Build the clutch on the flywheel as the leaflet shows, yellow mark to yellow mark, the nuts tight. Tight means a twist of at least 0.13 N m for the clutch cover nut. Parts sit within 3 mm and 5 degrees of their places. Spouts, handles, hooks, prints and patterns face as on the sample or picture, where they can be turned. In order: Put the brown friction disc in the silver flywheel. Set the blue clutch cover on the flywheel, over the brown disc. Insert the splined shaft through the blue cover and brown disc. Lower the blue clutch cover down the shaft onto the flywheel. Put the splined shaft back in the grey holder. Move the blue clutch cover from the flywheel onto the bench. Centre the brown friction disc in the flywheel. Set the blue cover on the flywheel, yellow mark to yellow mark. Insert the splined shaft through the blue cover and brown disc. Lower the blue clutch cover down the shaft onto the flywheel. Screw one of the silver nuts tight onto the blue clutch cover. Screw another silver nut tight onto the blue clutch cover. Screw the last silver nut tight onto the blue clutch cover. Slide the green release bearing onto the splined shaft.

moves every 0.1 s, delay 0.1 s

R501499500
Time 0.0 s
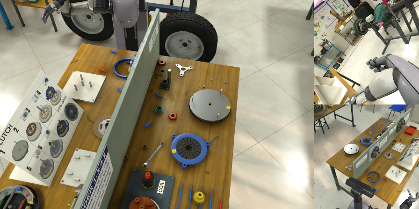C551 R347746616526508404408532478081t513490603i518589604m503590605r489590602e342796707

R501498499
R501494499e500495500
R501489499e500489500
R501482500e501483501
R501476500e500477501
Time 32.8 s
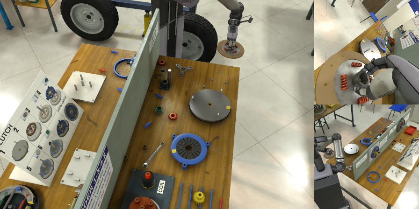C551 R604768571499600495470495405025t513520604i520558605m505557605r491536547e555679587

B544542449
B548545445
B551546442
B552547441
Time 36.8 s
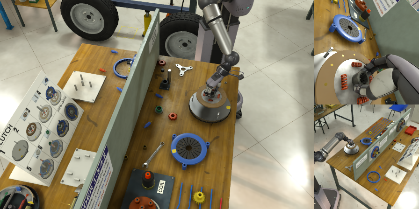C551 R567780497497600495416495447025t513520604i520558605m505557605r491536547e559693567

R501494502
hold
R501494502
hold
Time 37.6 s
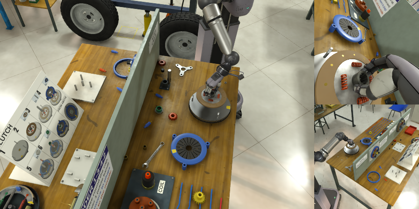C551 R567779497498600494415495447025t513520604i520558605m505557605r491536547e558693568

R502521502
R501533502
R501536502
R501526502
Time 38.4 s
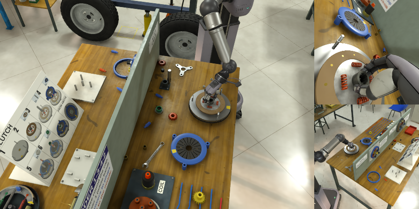C551 R568793497499600492415495448025t513520604i520558605m505557605r491536547e561701564

hold
R501498501499500500500
R501500502
R501501502
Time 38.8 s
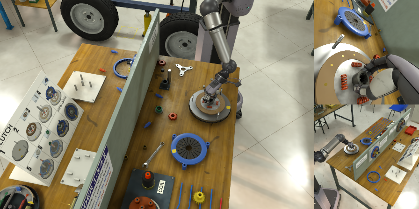C551 R568793497499600492415495448025t513520604i520558605m505557605r491536547e561701564

R500503502t501516496i500492498m499493498
Rt500505499i500497499m500498499
Rt500499500i500501500m500501500
Rt500498500i499503500m501502500
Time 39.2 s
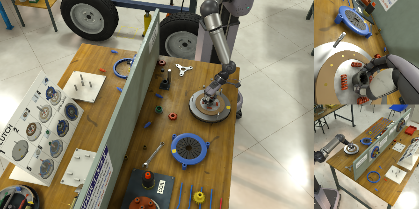C551 R567795497499600491415495448026t513519605i521558605m505558605r491536547e562702563

Rt500497500i499503500m500503500
R501499501t500496500i499504500m500504500
Rt500492500i500509500m500509500r500499504
R501500501i500507500r500498505
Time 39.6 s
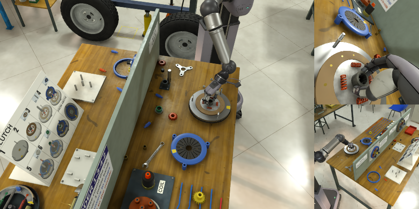C551 R567795497499600491415495448034t513515605i519563605m505562605r491536547e562702563

Rr500498506
Rr500499504
Rr500500503
R500494501r500500502
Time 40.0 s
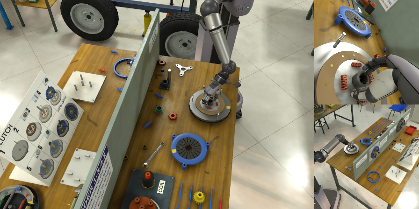C551 R568795497499600491415495448046t513510605i520569605m506568605r492534554e562702563

R500488501
R500478501t500501500r500500501
R501471502
R501464502
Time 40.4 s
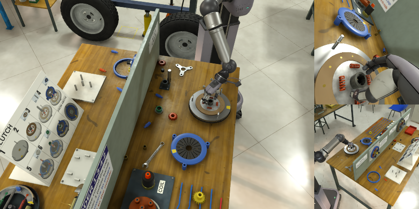C551 R568791497500600491415495448046t513510605i520569605m506569605r491534555e560699565

R501462501
R500470501
hold
hold
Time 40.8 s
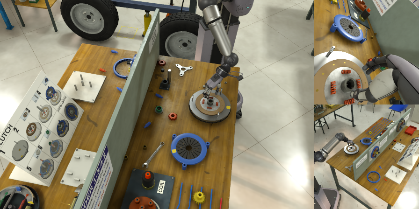C551 R568780497500600491415495448046t513510605i520569605m506569605r491534555e558693567

hold
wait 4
R501500500
hold
hold
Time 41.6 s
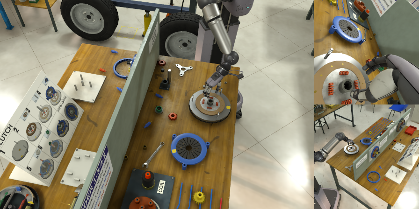C551 R567780497499600492415495448046t513510605i520569605m506569605r491534555e558693567

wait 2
Rt500498500i500503500m499496499
Rt500492501i498510501m499485491
Rt500484500i495516500m499473476
Rt500482498i495516498m500474465
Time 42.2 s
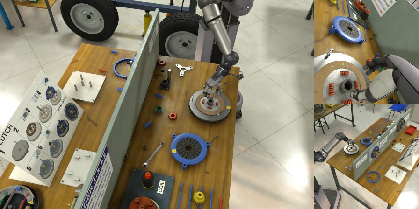C551 R567780497499600491415495448049t513505605i519575606m505558600r491534555e558694567

Ri495510498m501484471
hold
Rm500498494
Rm500499495
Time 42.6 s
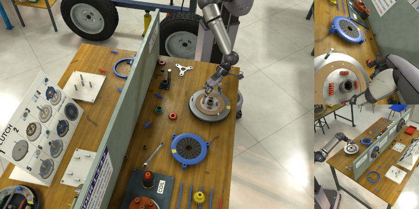C551 R567780497499600492415495448060t513490603i513588604m505537567r491534555e558694567

Rm500500496
hold
R494491506497505500500
R484480512494512501500
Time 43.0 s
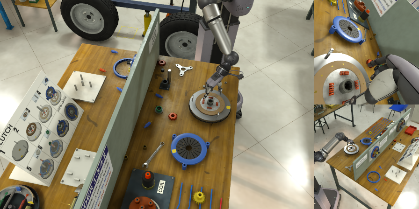C551 R567780497499600491415495448060t513490603i513589604m505537563r491534555e558693568

R473473520491518501500
R465472526489521501500
R461476531488523501500
R460482534488523500500
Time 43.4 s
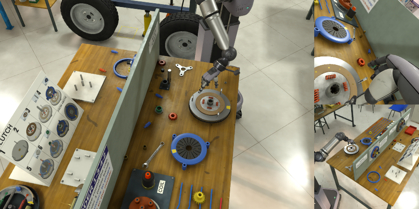C551 R559773502496598482407490465060t513490603i513589604m505537563r491534555e552687574

R460487536488523500500
R460490538487523499500
R468494532489518499500
R481497521493512499500
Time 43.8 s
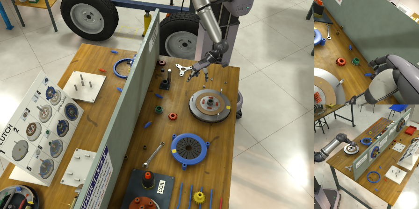C551 R546768513491595470401488491060t513490603i513589604m505537563r491534555e543684582

R492498510
hold
hold
hold
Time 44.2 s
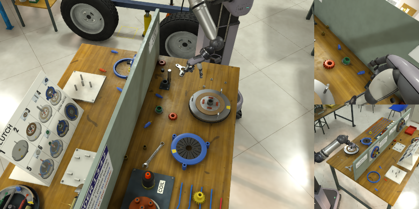C551 R542768516489594467401488499060t513490603i513589604m505537563r491534555e541684583

hold
B501502499
B503508497
B507517494
B512527491
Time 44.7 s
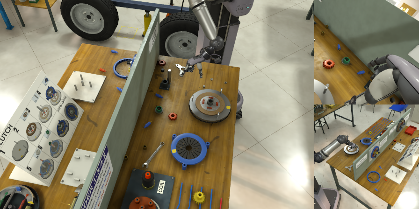C551 R543768517489594467401489499060t513490603i513589604m505537563r491534555e544684583

B517535488
B520543485
B523550483
B525555481
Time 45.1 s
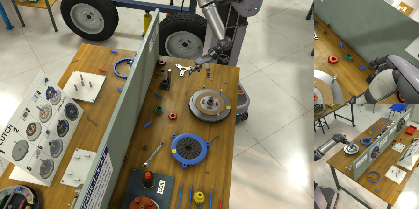C551 R555768517488594468401488503060t513490603i513589604m505537563r491534555e559684583

B527559479
B529563478
R501500500 B530565477
B530565477
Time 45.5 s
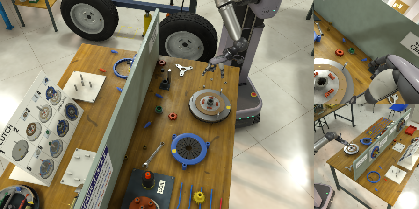C551 R577768516486594468401488510060t513490603i513589604m505537563r491534555e583684583

B530564477
B529561478
B527558480
B524553482
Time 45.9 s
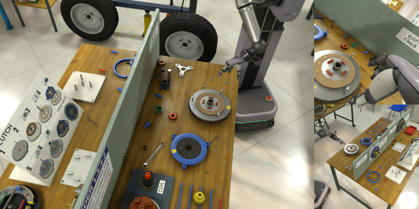C551 R596768514484594470402488516060t513490603i513589604m505537563r491534555e606684580

B522547483
B518540485
B515533488
B511524492
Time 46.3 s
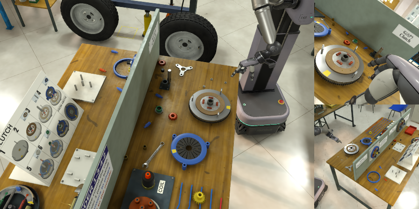C551 R608768513482594470403488520060t513490603i513589604m505537563r491534555e622684578

B507514495
hold
B504500498
B511497497
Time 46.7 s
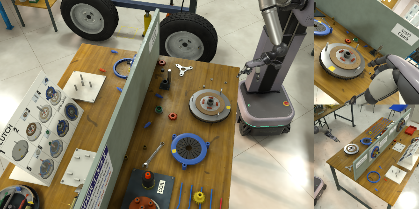C551 R612768512482594470403488521060t513490603i513589604m505537563r491534555e625684577

B520496494
B529494491
B536493489
B543491487
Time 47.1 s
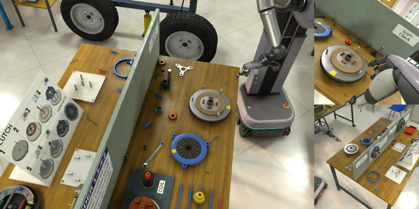C551 R608767505482594471403488523060t513490603i513589604m505537563r491534555e622684568

B549489485
B555488482
B559487481
B564486480
